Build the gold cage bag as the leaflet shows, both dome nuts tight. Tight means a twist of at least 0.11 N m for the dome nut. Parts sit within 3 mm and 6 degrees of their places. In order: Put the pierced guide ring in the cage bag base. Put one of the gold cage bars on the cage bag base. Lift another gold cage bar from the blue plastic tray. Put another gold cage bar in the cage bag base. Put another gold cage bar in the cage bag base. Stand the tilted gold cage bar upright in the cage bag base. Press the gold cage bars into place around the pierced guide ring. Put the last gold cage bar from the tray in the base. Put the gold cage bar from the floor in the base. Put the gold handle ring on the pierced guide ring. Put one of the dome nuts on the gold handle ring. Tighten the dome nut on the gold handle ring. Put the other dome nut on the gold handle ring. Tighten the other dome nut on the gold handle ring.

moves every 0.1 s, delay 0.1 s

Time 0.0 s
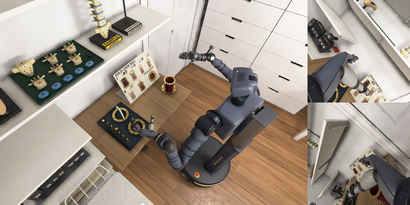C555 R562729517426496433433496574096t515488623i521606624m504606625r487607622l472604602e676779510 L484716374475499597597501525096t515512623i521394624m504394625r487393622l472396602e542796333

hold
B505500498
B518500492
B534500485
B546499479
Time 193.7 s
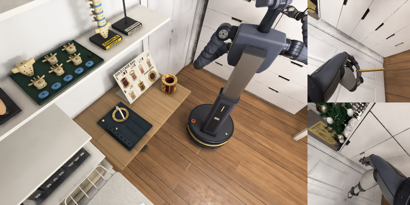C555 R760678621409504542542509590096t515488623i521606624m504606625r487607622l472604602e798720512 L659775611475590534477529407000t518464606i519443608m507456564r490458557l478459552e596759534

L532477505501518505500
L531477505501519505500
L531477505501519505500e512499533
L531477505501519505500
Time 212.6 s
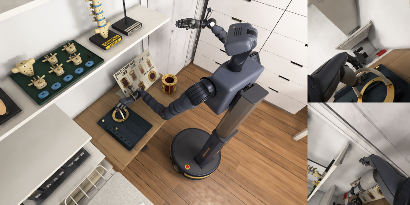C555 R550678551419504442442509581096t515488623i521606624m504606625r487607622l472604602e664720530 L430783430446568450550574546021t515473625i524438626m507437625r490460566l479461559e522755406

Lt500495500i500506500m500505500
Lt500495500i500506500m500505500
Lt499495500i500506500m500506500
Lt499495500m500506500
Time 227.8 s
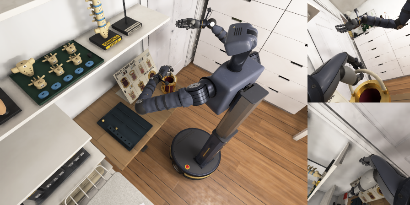C555 R550678551419504442442509581096t515488623i521606624m504606625r487607622l472604602e664720530 L533754505553568551474570433015t515470624i526438626m507441624r490457558l478460553e483716393

L491488492t500509501i498490499m499487501r500502505
L488484489r500500504l500500503
L487484488r500499503l500500502
L489486490r500500502l500500502
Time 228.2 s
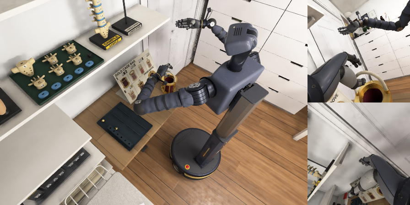C555 R550678551419504442442509581096t515488623i521606624m504606625r487607622l472604602e664720530 L529749501553568551474570433044t515483625i524424625m507424625r490459564l478460558e481712389

L492490492
L496495496r500501501
L498498499r500500501
hold
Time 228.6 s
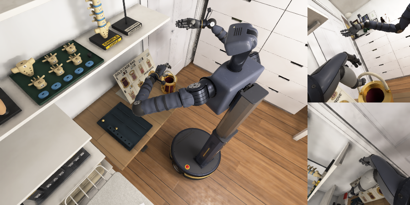C555 R550678551419504442442509581096t515488623i521606624m504606625r487607622l472604602e664720530 L527745499553568551474570433044t515483625i524424625m507424625r490460565l479461559e480708385

hold
L505492495
L510483490
L515473484
L518467479
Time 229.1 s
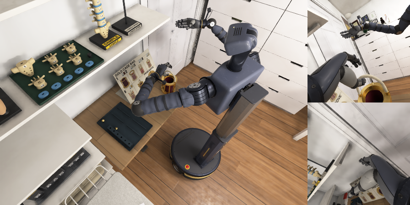C555 R550678551419504442442509581096t515488623i521606624m504606625r487607622l472604602e664720530 L528742497553568551474570433044t515483625i524424625m507424625r490460566l479461559e479706383

L521463477
L522463477
L521464478
L518468480
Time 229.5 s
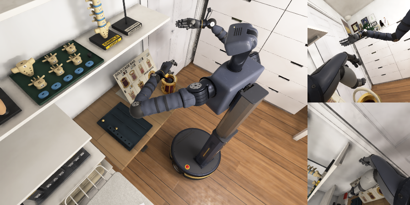C555 R550678551419504442442508581096t515488623i521606624m504606625r487607622l472604602e664720530 L537727488553568551474570433044t515483625i524424625m507424625r490460566l479461559e478697375

L514475485
L510483490
L505491495
hold
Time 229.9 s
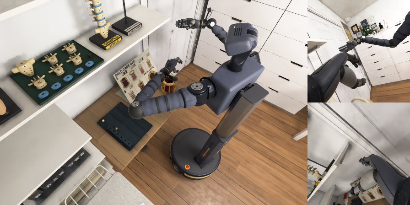C555 R550678551419504442442508581096t515488623i521606624m504606625r487607622l472604602e664720530 L544716481553568551475570433044t515483625i524424625m507424625r490460566l479461559e478690371

hold
hold
hold
L497501502501499501500
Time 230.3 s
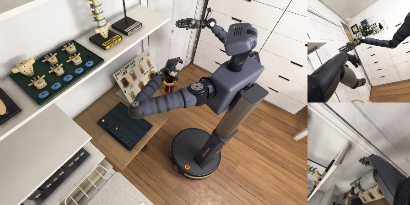C555 R550678551419504442442509581096t515488623i521606624m504606625r487607622l472604602e664720530 L544715481553568551475570433044t515483625i524424625m507424625r490460566l479461559e478689370

L490504507501497502500
L480508514502494504500
L468514520502490506500
L456519525502486508500
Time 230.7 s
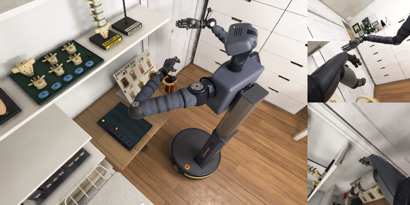C555 R550678551419504442442508581096t515488623i521606624m504606625r487607622l472604602e664720530 L538718485547569555476570433044t515483625i524424625m507424625r490460566l479461559e478690371

L444524528502483511500
L431531527502480514500
L419537524501477516500
L407542517498474518500
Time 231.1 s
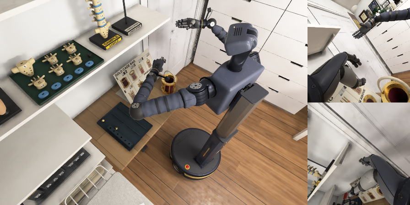C555 R550678551419504442442509581096t515488623i521606624m504606625r487607622l472604602e664720530 L510729496519573566482568429044t515483625i524424625m507424625r490460566l479461559e479695372

L396545508495470519500e505521500
L386545496493467519500e507525499
L378542480491463517500e508526499
L374532465490460513500e507522500
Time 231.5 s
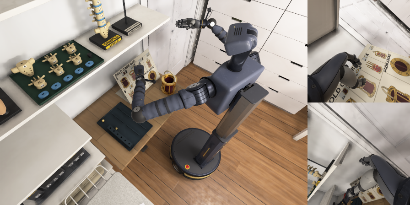C555 R550678551419504442442509581096t515488623i521606624m504606625r487607622l472604602e664720530 L463748496471577556499559419044t515483625i524424625m507424625r490460566l479461559e481704372

L379520452490458508500e507521501
L393511443492457501500e508520502
L410509435494458495500e507518503
L428510431496461490500i500499500e507516503
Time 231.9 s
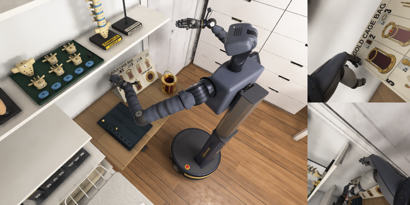C555 R550678551419504442442509581096t515488623i521606624m504606625r487607622l472604602e664720530 L414756472443580518544549425044t515483625i524424625m507424625r490460566l479461559e484713373

L446515429497464487500e506515503
L463520430497468484500e506513503
L477525434498472482500e505512503
L489527441499475481500e505511503
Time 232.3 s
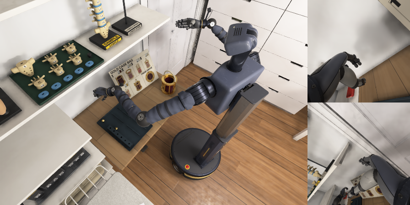C555 R550678551419504442442509581096t515488623i521606624m504606625r487607622l472604602e664720530 L394764441460591490584532455044t515483625i524424625m507424625r490460566l479461559e486719374

L498527450499479482500e505510503
L504524459500484484500e504508501
L507520469500488486500e503506501
L507515477500491489500e502504501
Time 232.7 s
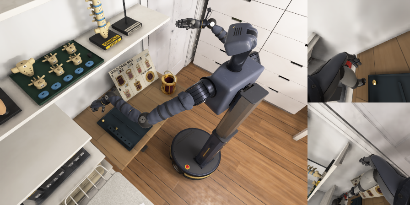C555 R550678551419504442442509581096t515488623i521606624m504606625r487607622l472604602e664720530 L396776420488598483598508481044t515483625i524424625m507424625r490460566l479461559e488723374

L505509487500495493500e502503501
L502504494500498497500
hold
hold
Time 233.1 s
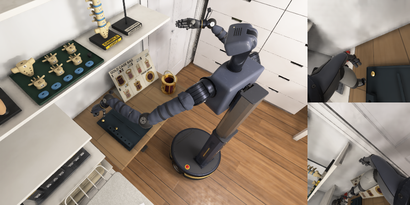C555 R550678551419504442442509581096t515488623i521606624m504606625r487607622l472604602e664720530 L398779415498598483599500487044t515483625i524424625m507424625r490460566l479461559e489724374

L500501500
L501513500
L501525501
L500529501
L500525500
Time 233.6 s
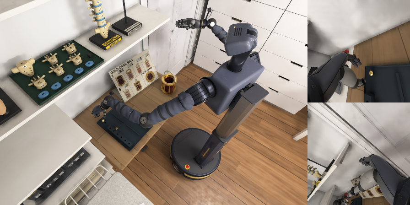C555 R550678550419504442442508581096t515488623i521606624m504606625r487607622l472604602e664720530 L398785415498598483599500488044t515483625i524424625m507424625r490460566l479461559e490726376

L500514500
hold
L500499500
hold
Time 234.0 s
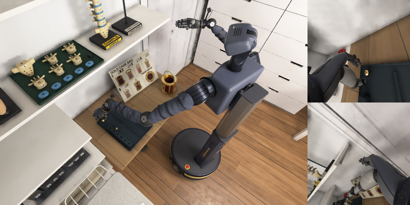C555 R550678551419504442442509581096t515488623i521606624m504606625r487607622l472604602e664720530 L398791415498598483599500488044t515483625i524424625m507424625r490460566l479461559e490728379

L500501500t500495499i500504500m500504500
L500507500t500494499i500505500m500505500
L500513500m500505500
L500516500t500496500i500505500m500505500
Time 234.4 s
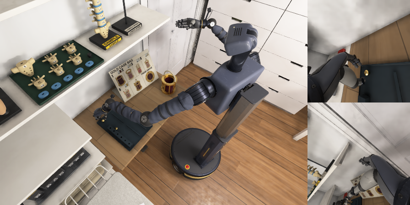C555 R550678551419504442442509581096t515488623i521606624m504606625r487607622l472604602e664720530 L398793415498598483599500488037t515479624i524427625m506427625r490460566l479461559e491728379

L501516501i500505500m500505500
L501516500t500497500i500505500m500505500
L500514500500499501500t500497500i500505500m500505500
L500508500t500497500i500505500m500505500
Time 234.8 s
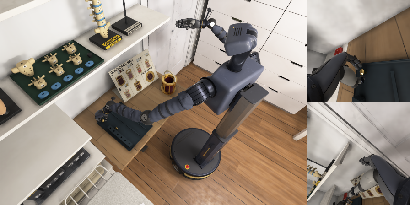C555 R550678551419504442442509581096t515488623i521606624m504606625r487607622l472604602e664720530 L398800415498598483599500488028t515475624i524433625m506433625r490460566l479461559e491730383

Lt499497500i500505500m500505500
Lt499496500i500505500m500505500
Lt500496500i500505500m500505500
Lt500496500i500505500m500506500
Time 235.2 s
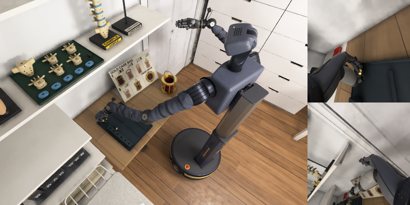C555 R550678551419504442442509581096t515488623i521606624m504606625r487607622l472604602e664720530 L398802415497598483599501488018t515472624i524439625m506439626r490460566l479461559e491731384

L500500500t500498499i499501499m500501499
Lt501494498i499502499m500502498r500500499l500500499
L500499500t501490497i499503498m499503497r500500497l501500497
L500489500t501491498
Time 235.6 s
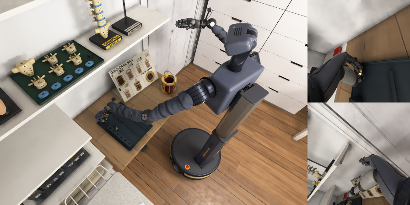C555 R550678551419504442442509581096t515488623i521606624m504606625r487607622l472604602e664720530 L398802415497598483599501488016t515471624i524440625m507441625r490460566l479461559e491731384

L503480502500501500500m500504499r500500497
L517476509500503500500r500500497l500500498
L533479518500506499500l500500498
L546481526500508499500i499504499r499500497l500500498
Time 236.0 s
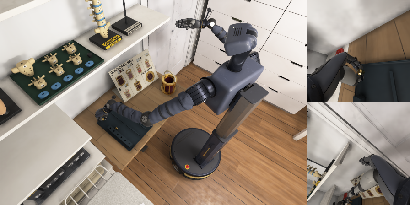C555 R550678551419504442442509581096t515488623i521606624m504606625r487607622l472604602e664720530 L400795417497598483599501486015t515470624i524440625m506441625r491460562l479461556e492730378

L553483530500509500500t500492498r499500497l500499498
L556485532500510500500e508501480
L556485533500510499500r500499497l500499498e506500487
L556485533500510499500e505502493
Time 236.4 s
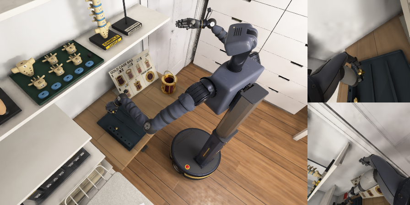C555 R550678551419504442442509581096t515488623i521606624m504606625r487607622l472604602e664720530 L421787430494598483596501474015t515470624i524440625m507441626r490460559l479460553e497732367

L556486533500510499500
L556485533500510499500r500499499l500499499
L556485532500510499500
L556485533500510499500
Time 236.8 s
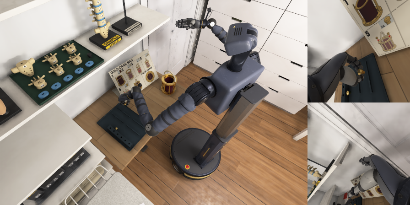C555 R550678551419504442442509581096t515488623i521606624m504606625r487607622l472604602e664720530 L444781444492598484592501460015t515470624i524440625m507441626r490459557l478459552e499734366

L556485533500510499500m499505498r500498499
L556485533500510499500
L555485532500510500500e504512526
L555485533500510500500
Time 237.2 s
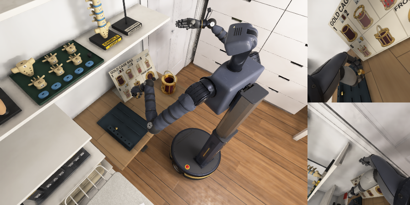C555 R550678551419504442442509581096t515488623i521606624m504606625r487607622l472604602e664720530 L468775459490598486585501447014t515470624i524440625m506441626r490457556l478458551e502739373

L555485533500510499500
L555484532500510499500
L555484532500510500500
L556485532500510500500
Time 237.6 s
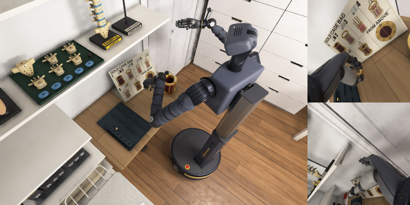C555 R550678551419504442442509581096t515488623i521606624m504606625r487607622l472604602e664720530 L491768473488598487576501435014t515470624i524440625m506441626r490457556l478458551e505745387

L555485532500510499500e515507545
L552486530500510499500e515503544
L546489527500509500500t499493498e516502539
L531500518500506500500e513503523
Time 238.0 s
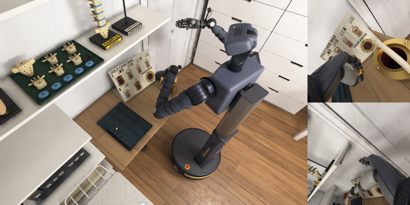C555 R550678551419504442442509581096t515488623i521606624m504606625r487607622l472604602e664720530 L514762488487598489566501425014t515470624i524440625m506441626r490457556l478458551e511748406

L516510508e508503506
L505510501
hold
hold
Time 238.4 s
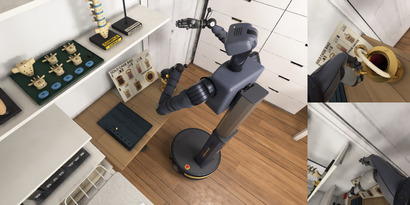C555 R550678551419504442442509581096t515488623i521606624m504606625r487607622l472604602e664720530 L523763493486598490562501421014t514470624i524441625m506441626r490457556l478458551e514749412

hold
L500503502
L499505503
L499504502
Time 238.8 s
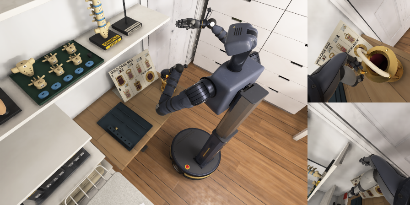C555 R550678551419504442442509581096t515488623i521606624m504606625r487607622l472604602e664720530 L522764493486598490562501421014t514470624i523441625m506441626r490457556l478458551e514750411

hold
hold
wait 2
L501500499
hold
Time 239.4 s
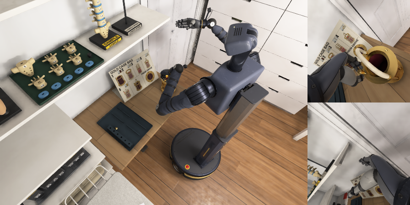C555 R550678551419504442442509581096t515488623i521606624m504606625r487607622l472604602e664720530 L522765494486598490562501421014t514470624i523441625m506441626r490457556l478458551e515750411

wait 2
L500501500
L500503500500501501500
L500504500
L500504500
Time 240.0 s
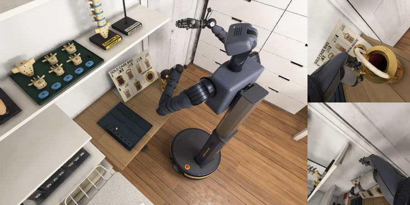C555 R550678551419504442442509581096t515488623i521606624m504606625r487607622l472604602e664720530 L522766494485598490561501421014t514470624i523441625m506441626r490457556l478458551e515750411

hold
hold
hold
L500500499499514499500t501489497i499505499m500506497
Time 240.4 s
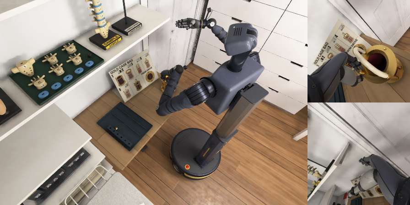C555 R550678551419504442442509581096t515488623i521606624m504606625r487607622l472604602e664720530 L522767494485598490561501421014t514470624i523441625m506441625r490457556l478458551e515750410

L500500499499529499500t501488497
L500499498500542499500m500507497
L501499498500549499500m500506497
L501499498501552500500
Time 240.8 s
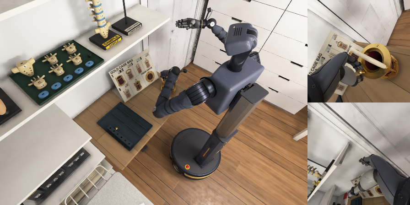C555 R550678551419504442442509581096t515488623i521606624m504606625r487607622l472604602e664720530 L522767493483598494528499404014t514470624i523441625m506441625r490457556l478458551e507746403

L501499498501553499500
L500499498500553499500
L500499498500551499500
L499499498500551499500
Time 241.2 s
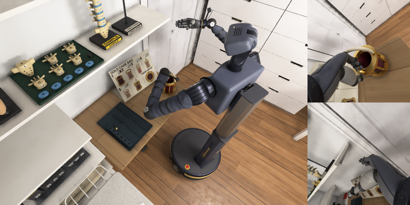C555 R550678551419504442442509581096t515488623i521606624m504606625r487607622l472604602e664720530 L522767493483598508453499412014t515470624i523441625m506441625r490457556l478458551e494734395

L499499499500553499500
L499499499500554499500
L498499499500554499500
L498499499500554499500
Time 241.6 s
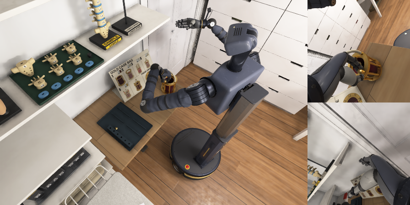C555 R550678551419504442442509581096t515488623i521606624m504606625r487607622l472604602e664720530 L522767493494598517405499469014t515469624i523441625m506441625r490457556l478458551e489727404

L499499500500554500500
L499499500500554500500
L499499500500554500500t499489497i499506498e510478547
L499499501500554501500e506463546
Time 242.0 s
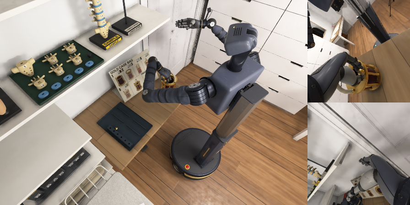C555 R550678551419504442442509581096t515488623i521606624m504606625r487607622l472604602e664720530 L522767493509598517411500546014t515469624i523441626m506441625r490457556l478458551e492723422

L499499501499553501500e507455545
L499499501499546501500e509458538
L499499501500538501500e509465529
L499499500500523501500
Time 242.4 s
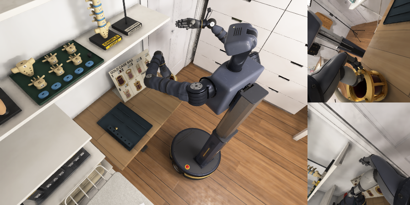C555 R550678551419504442442509581096t515488623i521606624m504606625r487607622l472604602e664720530 L522767493518598507465500594014t515469624i524441625m506441625r490457556l478458551e495706440

L499499500500509501500
hold
hold
L500499500500503501500t499491497i499504498m500505498
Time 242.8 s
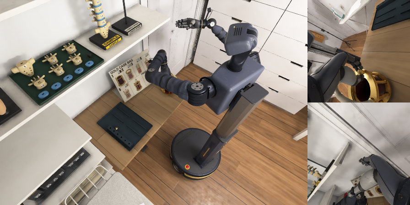C555 R550678551419504442442509581096t515488623i521606624m504606625r487607622l472604602e664720530 L522767493518598503485500599014t514470624i524441625m506441625r490457556l478458551e496702444

Lt500496499i500502499m500502499
L500499499500490500500t500501500i500499500m500499500
L500499498500474500500t500502500i500498500m500498500e489502487
L501499498500459500500t500503500i500497500m500497500
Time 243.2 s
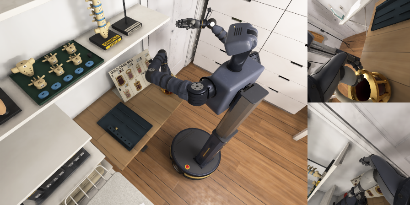C555 R550678551419504442442509581096t515488623i521606624m504606625r487607622l472604602e664720530 L522767493517598504482500598016t514470624i524440625m506440626r490457556l478458551e496702443

L501499498500451500500t500504500i500496500m500496500
L501500498500447499500t500502500i500496500e477508461
L502500499500447499500i500496500m500496500r500501502l500500502
L502500499500446500500t501499500r500502506l500500503e479503455
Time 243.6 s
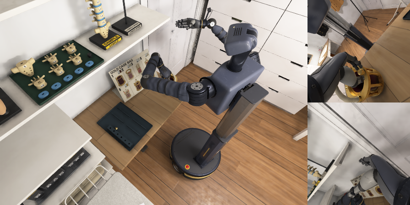C555 R550678551419504442442509581096t515488623i521606624m504606625r487607622l472604602e664720530 L522767493511598513425499566023t514474624i524436625m506436626r490457556l478458551e488705430

L502500499500446500500r500502504l500501503
L502500500501446499500r500502507l501502506e484498455
L503500500501448499500l501503504
L502500500501453500500r500501505l501501503
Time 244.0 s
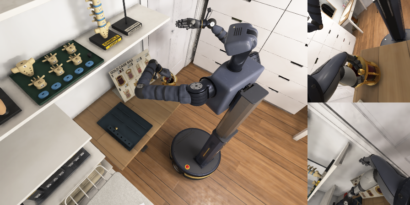C555 R550678551419504442442509581096t515488623i521606624m504606625r487607622l472604602e664720530 L522767493498599517400499493025t515473624i524433625m506433626r490459561l478460555e481705412

L502500500501459500500l500500502
L502500501501462500500e498501485
L503500501500462499500e503518485
L503500501500462499500e510534487
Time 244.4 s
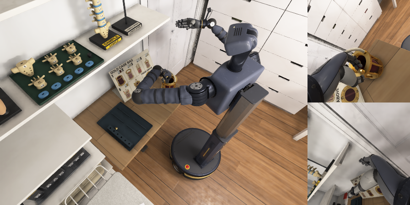C555 R550678551419504442442509581096t515488623i521606624m504606625r487607622l472604602e664720530 L522767493488598513424499435025t515473624i524433625m506433626r490460566l478461559e478703402

L501500501500460500500e516544491
L500500502500454501500
L499500502500449501500
L499499503500447501500
